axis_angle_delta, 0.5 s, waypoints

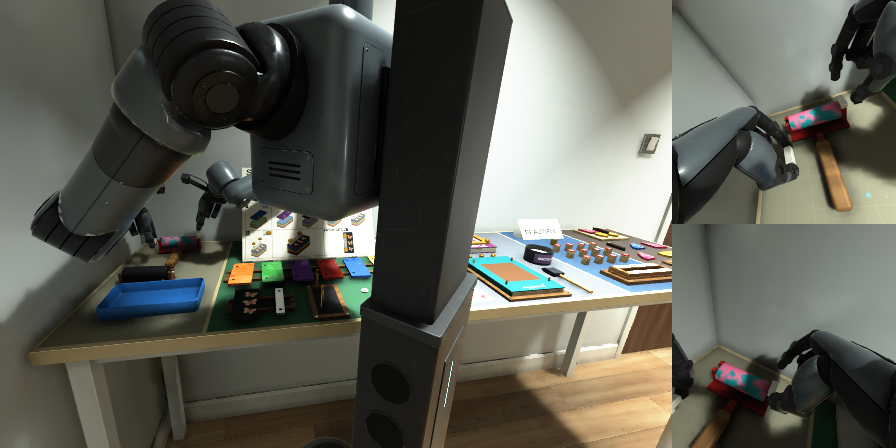R 643 -89 93, 30 23 -93, 77 -63 9, 22, tips 17 20 124, 26 73 125, 6 44 74, -13 40 67. L 666 56 64, -13 -15 -98, -91 41 5, 11, tips 19 -26 124, 25 -63 125, 6 -45 63, -14 -43 56. Base. Camera -237 431 389, 54 -79 -29, -82 -58 4

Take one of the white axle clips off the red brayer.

right position: 0.8 -0.4 0.4; rotation: -0.14 0.64 -0.76 18.7; gripper: 2.2; thumb: 0.0 0.1 0.0; index: 0.0 0.0 0.0; middle: 0.0 0.0 0.0; ring: 0.0 0.0 0.0
left position: -1.1 0.9 -4.0; rotation: -0.05 0.92 -0.38 0.3; gripper: 0.0; thumb: 0.2 -1.4 -0.3; index: -0.1 1.2 -0.4; middle: 0.0 0.0 0.0; ring: 0.0 0.0 0.0
base: 0.0 0.0 0.0
